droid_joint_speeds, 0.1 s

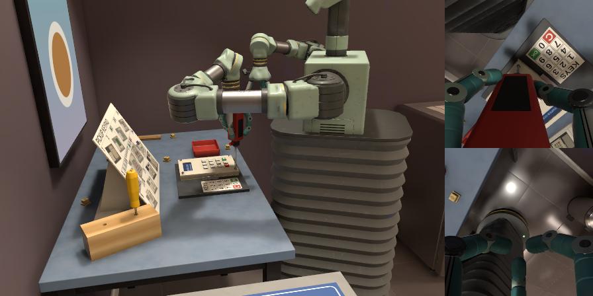R joints 103 79 -88 127 -123 125 -25, 342 -386 1048, 0 0 -100, -86 -50 0, 20, tips 0 -18 133, 16 9 133, -15 9 133. L joints 88 17 -75 123 -129 129 156, 350 24 1032, -3 0 -100, -9 100 0, 41, tips 0 25 146, 38 -9 148, -13 -18 143. Torso joints 385. Base. Camera 7 1225 1446, 29 -89 -35, -96 -29 -4

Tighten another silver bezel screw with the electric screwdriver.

[-0.01, 0.00, -0.01, -0.02, 0.00, -0.01, -0.02, 0.86, 0.000, 0.000, 0.000, 0.000, 0.000, 0.000, 0.000, 0.000, 0.000, 0.17, -0.39, -0.17, -0.65, 0.04, -0.12, -0.50, 0.82, 0.000, 0.000, 0.000, 0.000, 0.000, 0.000, 0.000, 0.000, 0.000, 0.001, 0.000, 0.000, 0.00]
